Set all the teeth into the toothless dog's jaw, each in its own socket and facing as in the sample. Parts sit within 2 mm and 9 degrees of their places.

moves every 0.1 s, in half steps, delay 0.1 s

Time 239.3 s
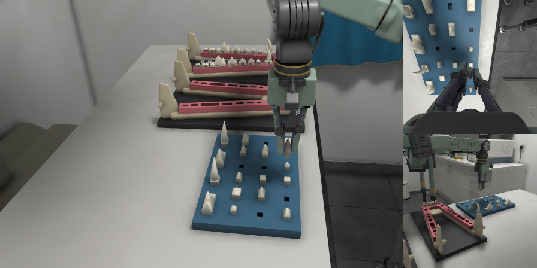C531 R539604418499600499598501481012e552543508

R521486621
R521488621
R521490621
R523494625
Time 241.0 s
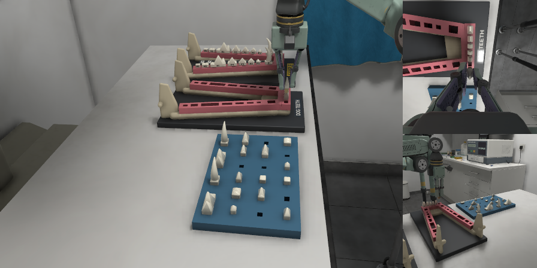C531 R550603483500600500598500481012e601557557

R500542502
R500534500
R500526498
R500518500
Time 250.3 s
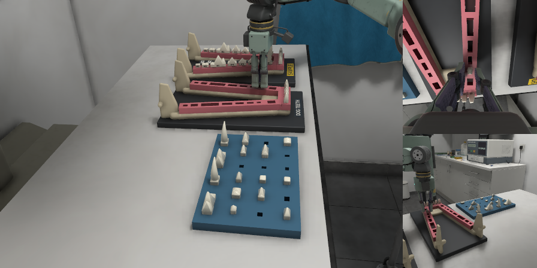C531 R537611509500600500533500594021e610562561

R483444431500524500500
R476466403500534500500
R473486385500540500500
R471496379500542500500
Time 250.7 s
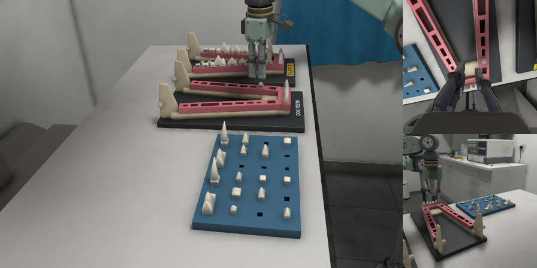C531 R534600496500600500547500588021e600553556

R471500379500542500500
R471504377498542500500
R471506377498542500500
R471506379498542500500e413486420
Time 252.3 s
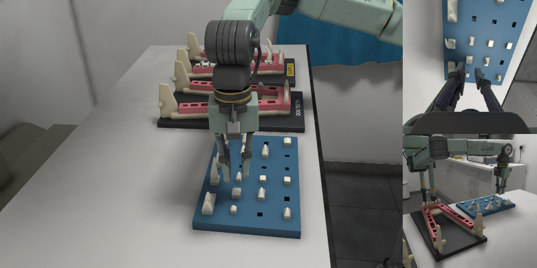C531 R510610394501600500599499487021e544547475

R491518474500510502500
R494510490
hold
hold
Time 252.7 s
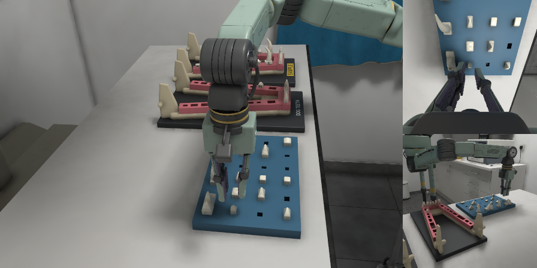C531 R508613389500600501598500481021e543549472

hold
R500522500
R502544500
R502552502
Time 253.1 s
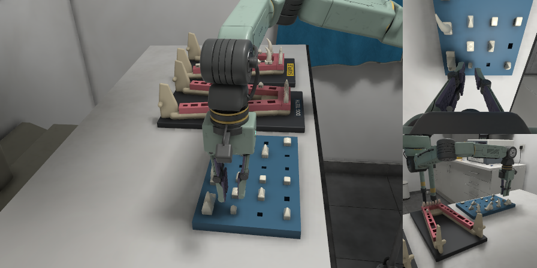C531 R508615389500600500598500481021e543550472

R500540500
R500522500
R500512500498500500487
R500506500
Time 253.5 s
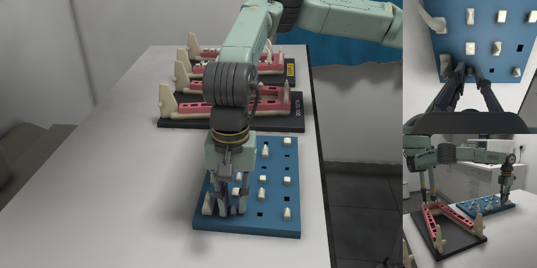C531 R508622389500600500598500481021e542553472

R500502500500500500500
hold
hold
hold
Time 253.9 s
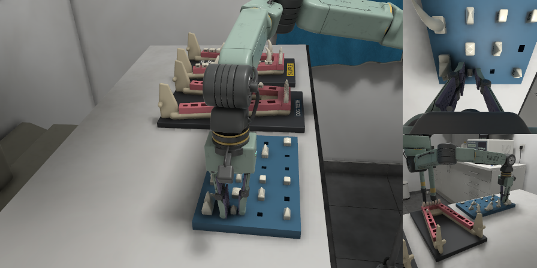C531 R508623389500600500598500481016e542553472

hold
hold
R500498500
R500484500500500500497
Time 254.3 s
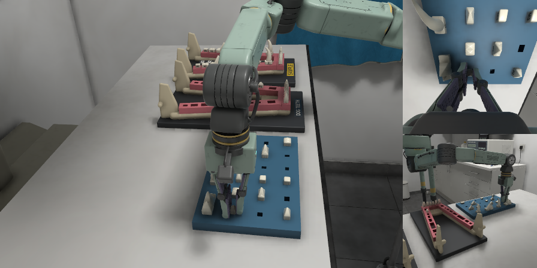C531 R508623389500600500598500481010e542553472

R500464502500500500497
R502436506500498500497
R505422518500490500497
R514434559500468500497
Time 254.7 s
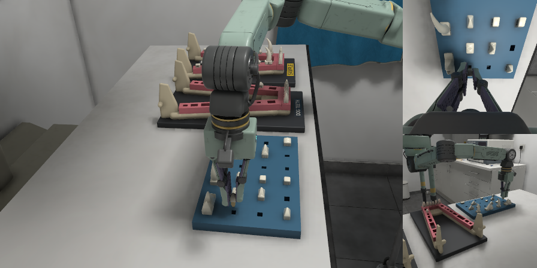C531 R509611390500600500599500484010e543548474

R524458603500448500497
R529476629500436500497
R532484635500432498497
R535490634502432498497
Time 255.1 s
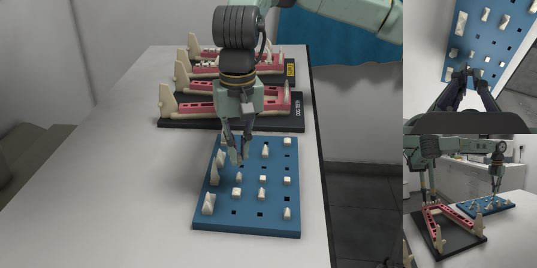C531 R514604414499600499597501525010e548544498

R535492634502432498497
R533494631500432498500
R531496631500432498497
R532500635502430498497
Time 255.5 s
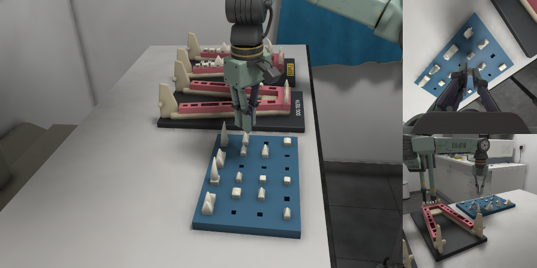C531 R520603438499600499578501562010e556546517

R533502633502432498497
R534504636502430498500
R533508631502432498500
R529512617502440500500
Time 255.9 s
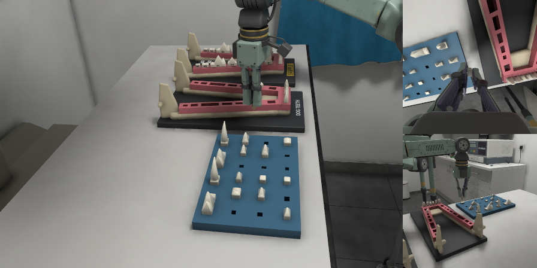C531 R527603465499600500539501592010e572552539

R524514599500450500500
R517518571502462498497
R510518544502476498497
R505514522
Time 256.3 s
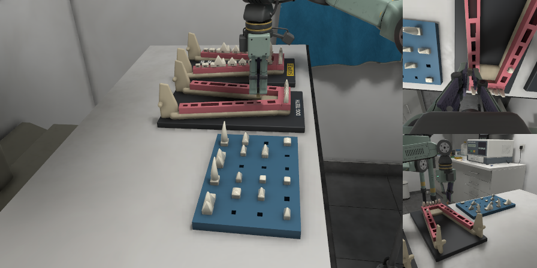C531 R532607484500600500507500600010e589561553

R502506508500496500500
R500502500500500500497
R500500500500500500497
R500502500
R500514500
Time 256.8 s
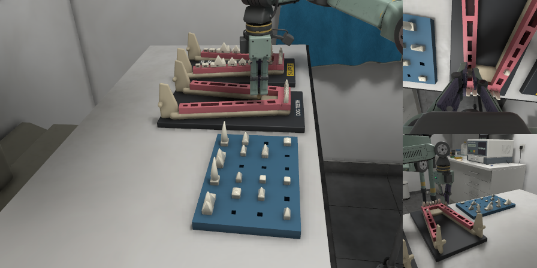C531 R532608485500600500505500600010e590562553

R500528498500502500500
R500528498
R500520498
R500514500
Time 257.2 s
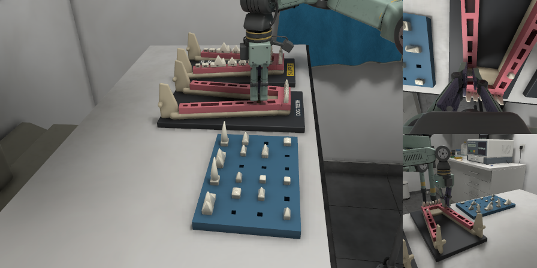C531 R532612485500600500506500600010e590564553

R500512500
R500508500
hold
hold
R500502500500500500510
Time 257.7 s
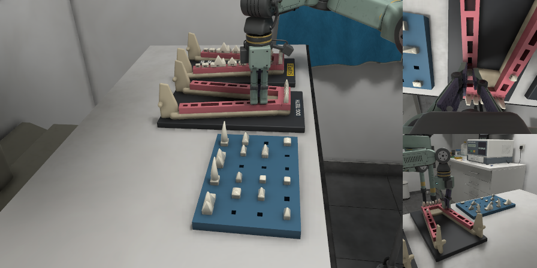C531 R532614485500600500506500600010e590565554

hold
hold
hold
hold
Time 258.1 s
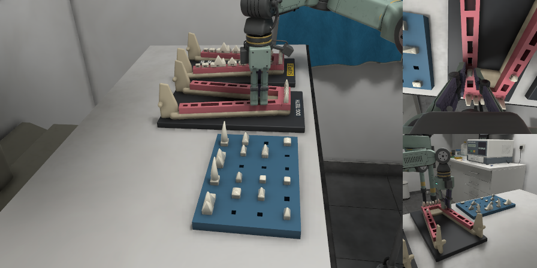C531 R532614485500600500506500600020e590565554

hold
R500488500
R500466500
R498446490500506500500
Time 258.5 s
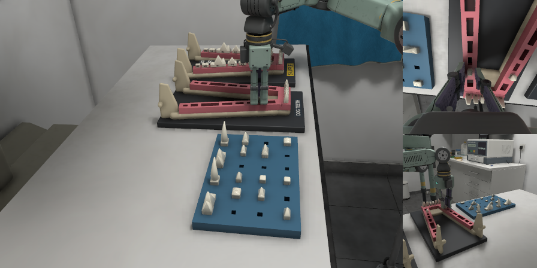C531 R532611485500600500506500600021e590563553

R493432472500520500500
R484440443500538500500
R477460417500556500500
R474482399500568500500
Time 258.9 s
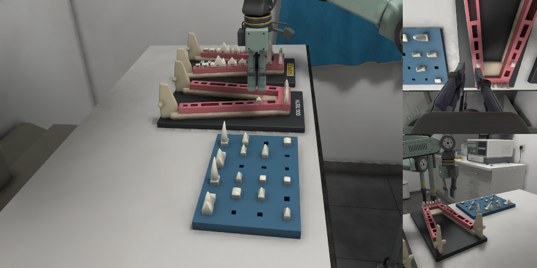C531 R530600477500600500525500597021e585556550

R470492391500574500500
R470498393500574500500
R472502393498574500500
R472506393498574500500
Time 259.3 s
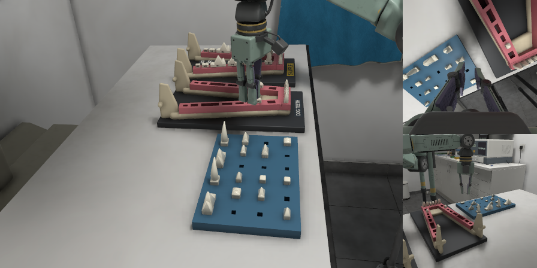C531 R523598451500600500575499566021e566544530

R470510395500574502500e437498417
R470514395500574502500e439508413
R472520393498574502500
R472522397498570502500
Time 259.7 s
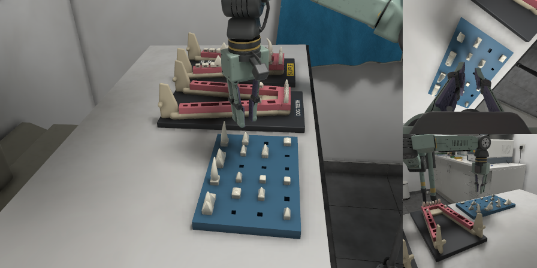C531 R518601432500600501597499525021e557544517

R478522413500560502500
R481524433500546500500
R486526453498532500500
R493522476498518502500
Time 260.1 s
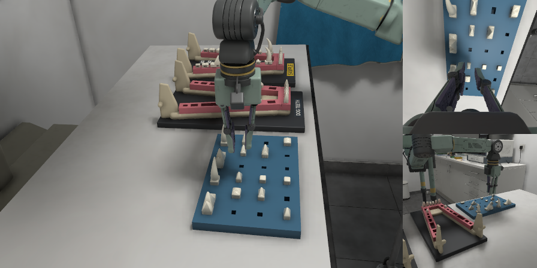C531 R514605415501600501599499486021e549543499

hold
hold
R500500500500500500500
hold
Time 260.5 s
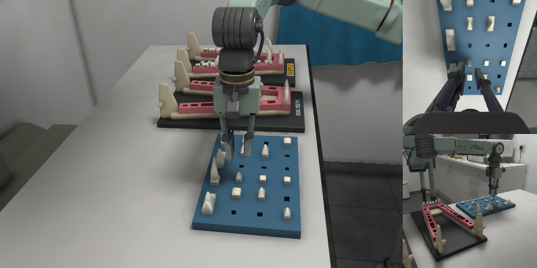C531 R513607413500600500598500481021e548544497

hold
R498520500
R498542500
R498558500
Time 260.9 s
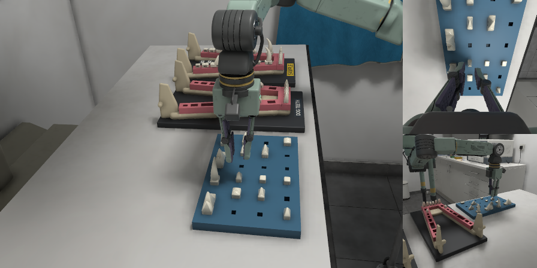C531 R513611413500600500598500481021e547546497

R500556500
R500548500
R500536500
R500522500
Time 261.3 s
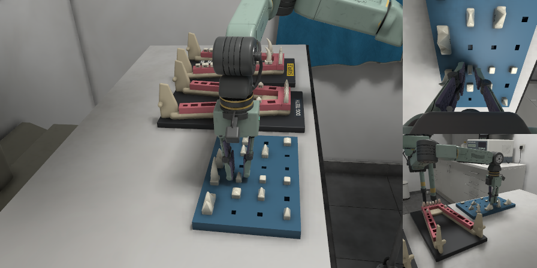C531 R513621413500600500598500481021e546551497

R500512500500500500488
hold
hold
hold
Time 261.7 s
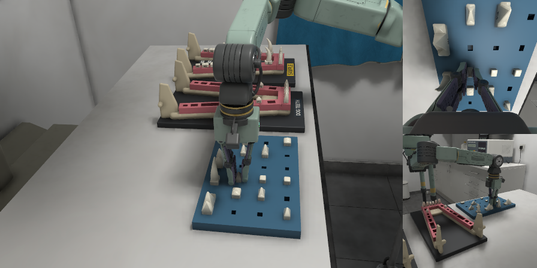C531 R513623413500600500598500481012e546551497

hold
R500500500500500500496
R500496500
R500482500
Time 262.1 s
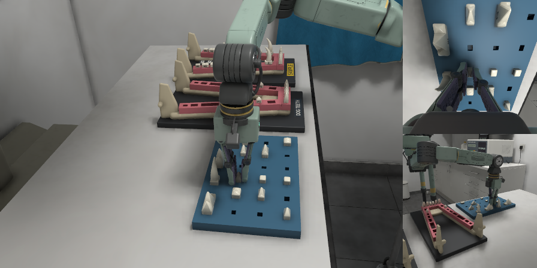C531 R513623413500600500598500481011e546551497

R500464502
R502438506500498500500
R503422518500492500500
R512430561500476500500
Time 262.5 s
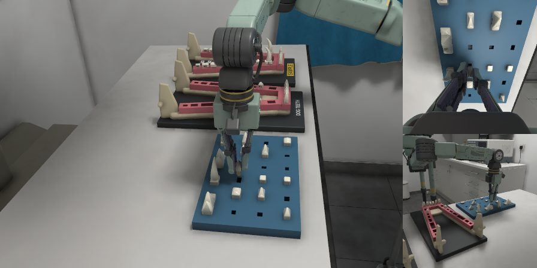C531 R513611415500600500599500483011e548546498

R520456605500458500500
R523474631500446500500
R524480635500442498500
R527486633502444498500
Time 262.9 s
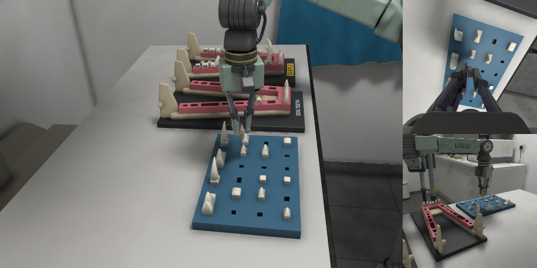C531 R518604438499600499598501517011e558545520

R526490635502442498500
R526492635502442498500
R524494635500442498500
R525496633500444498500
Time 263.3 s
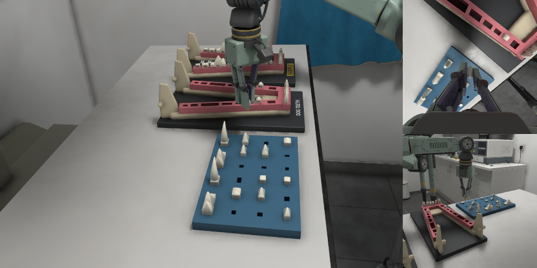C531 R523601466499600499583501556011e575549541

R525498633502444498500
R527500633502444500500
R525504631502444500500e600510554
R523508619502450500500e590500540
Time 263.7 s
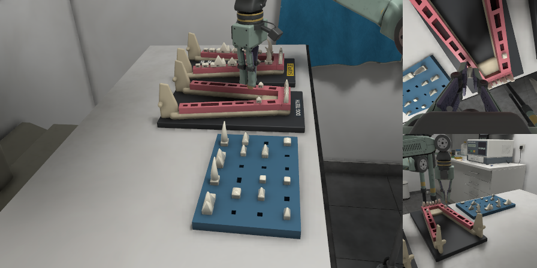C531 R528601494499600499555501584011e595555554

R518510597502458498500e569510529
R513516573500470498500e547522520
R508518546500480500500
R503512522
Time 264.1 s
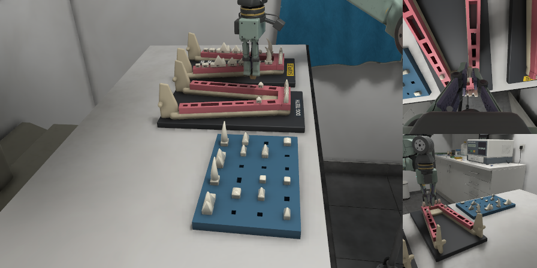C531 R531604510500600499534501594011e606558559

hold
hold
hold
R502516498
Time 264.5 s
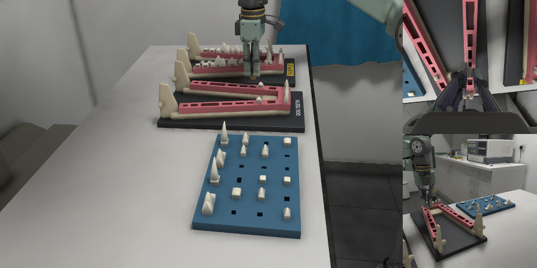C531 R531605511500600500533500594011e606559559

R502530498
R500536498
R500528498
R500522500
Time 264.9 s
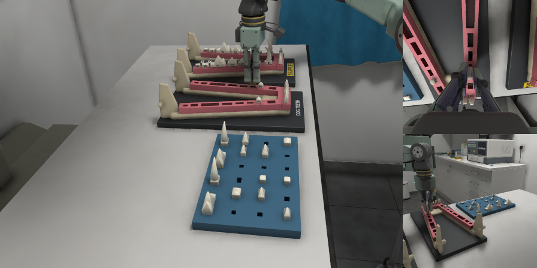C531 R532611510500600500533500594011e607562560

R500516502
R500512502
R502512500
hold
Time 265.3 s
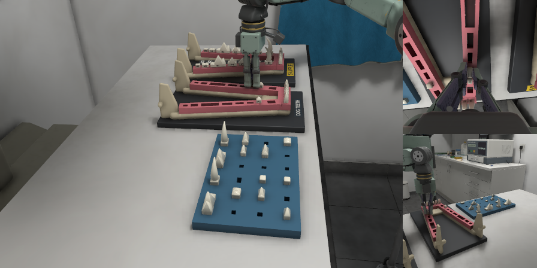C531 R532614511499600500533500594011e607563560

hold
hold
R502500500500498498510
hold
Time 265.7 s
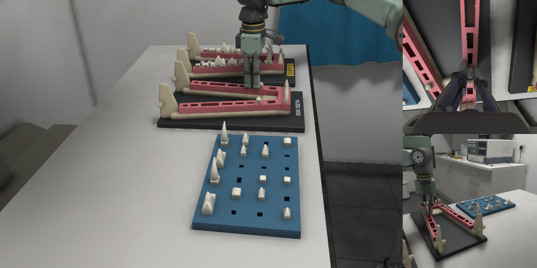C531 R532614511500600500533500595013e607563560

R500500500500500500500
hold
R500488500
R500464500
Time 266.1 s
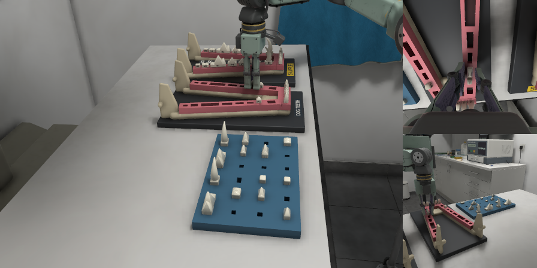C531 R532613511500600500533500595022e607563560

R498442490500504500500
R499428472500510500500
R500440440500520498500
R502466402500532500500
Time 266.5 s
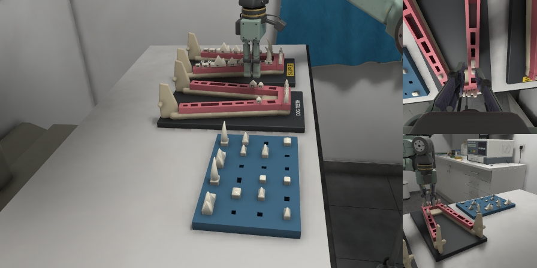C531 R532600504500600500540500592022e603555557

R501492376500538500500
R501502366500542500500
R502504364500544500500
R501506366498544500500
